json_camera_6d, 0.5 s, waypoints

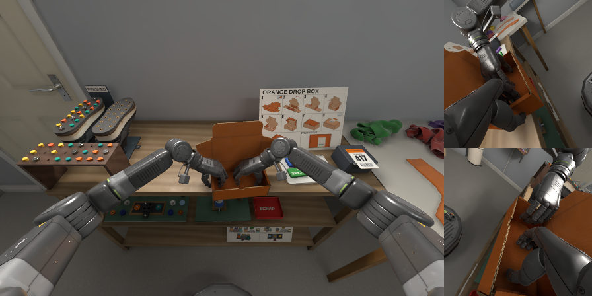R 105 145 708, 0 72 69, -100 -6 6, 57, tips 16 11 124, 20 85 125, 4 81 125, -13 85 121, -27 87 109. L -30 146 680, 3 72 69, -99 11 -7, 22, tips 15 -30 123, 21 -66 125, 4 -68 125, -12 -67 121, -28 -68 109. Base. Head 0 42. Camera 1409, 0 -73 -69
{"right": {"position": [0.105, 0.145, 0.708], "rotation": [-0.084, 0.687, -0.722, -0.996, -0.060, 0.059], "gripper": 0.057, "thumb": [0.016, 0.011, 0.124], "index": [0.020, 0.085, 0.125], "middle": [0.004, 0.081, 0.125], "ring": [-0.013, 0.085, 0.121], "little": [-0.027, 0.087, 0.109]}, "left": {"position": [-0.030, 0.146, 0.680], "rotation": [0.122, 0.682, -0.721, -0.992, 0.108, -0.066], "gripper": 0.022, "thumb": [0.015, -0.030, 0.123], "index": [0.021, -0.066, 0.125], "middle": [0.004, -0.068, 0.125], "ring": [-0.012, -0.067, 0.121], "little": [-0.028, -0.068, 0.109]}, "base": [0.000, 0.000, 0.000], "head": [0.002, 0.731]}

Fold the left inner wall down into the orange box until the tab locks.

{"right": {"position": [0.107, 0.154, 0.713], "rotation": [-0.079, 0.683, -0.726, -0.997, -0.043, 0.068], "gripper": 0.058, "thumb": [0.015, 0.010, 0.124], "index": [0.021, 0.084, 0.125], "middle": [0.004, 0.083, 0.125], "ring": [-0.013, 0.085, 0.121], "little": [-0.027, 0.087, 0.109]}, "left": {"position": [-0.037, 0.153, 0.685], "rotation": [0.125, 0.682, -0.720, -0.992, 0.109, -0.069], "gripper": 0.004, "thumb": [0.016, -0.049, 0.117], "index": [0.020, -0.056, 0.122], "middle": [0.004, -0.064, 0.124], "ring": [-0.012, -0.065, 0.120], "little": [-0.028, -0.066, 0.109]}, "base": [0.000, 0.000, 0.000], "head": [0.002, 0.731]}
